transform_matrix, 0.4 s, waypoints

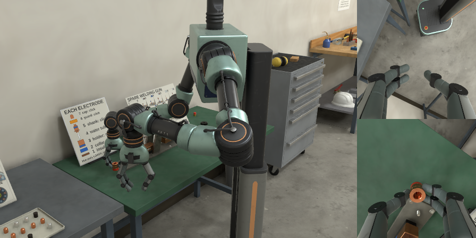R 485 -258 67, 0 -1 -100, 98 -20 0, 19, tips 0 -18 144, 12 20 146, -12 16 146. L 344 364 314, -1 -2 -100, -97 25 1, 29, tips 0 24 145, 12 -22 146, -12 -22 146. Base. Camera 269 1406 940, -5 -93 -36, -100 6 -1
right matrix: 0.204 0.979 -0.001 0.485 0.979 -0.204 -0.007 -0.258 -0.007 0.000 -1.000 0.067; gripper: 0.019; thumb: 0.000 -0.018 0.144; index: 0.012 0.020 0.146; middle: -0.012 0.016 0.146
left matrix: -0.252 -0.968 -0.013 0.344 -0.968 0.252 -0.020 0.364 0.023 0.008 -1.000 0.314; gripper: 0.029; thumb: 0.000 0.024 0.145; index: 0.012 -0.022 0.146; middle: -0.012 -0.022 0.146
base: 0.000 0.000 0.000

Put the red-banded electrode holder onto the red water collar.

right matrix: -0.079 0.997 0.000 0.423 0.997 0.079 -0.002 -0.224 -0.002 0.000 -1.000 0.080; gripper: 0.004; thumb: 0.000 0.001 0.136; index: 0.012 0.004 0.140; middle: -0.012 0.001 0.140
left matrix: -0.252 -0.968 -0.013 0.344 -0.968 0.252 -0.021 0.364 0.024 0.008 -1.000 0.314; index: 0.012 -0.023 0.146
